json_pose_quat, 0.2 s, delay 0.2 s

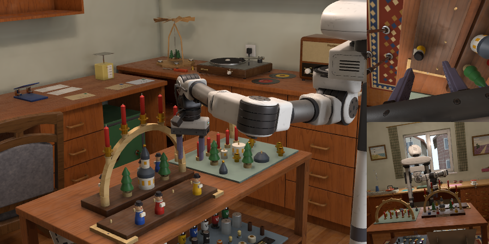R 638 151 146, -1 1 -100, 96 27 0, 55. Base. Camera -143 1484 706, 50 -82 -28, -86 -51 -3
{"arm": {"position": [0.638, 0.151, 0.146], "rotation": [0.005, -0.604, -0.797, -0.002], "gripper": 0.055}, "base": [0.000, 0.000, 0.000]}

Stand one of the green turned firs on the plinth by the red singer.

{"arm": {"position": [0.651, 0.049, 0.150], "rotation": [0.005, -0.643, -0.766, -0.001]}}
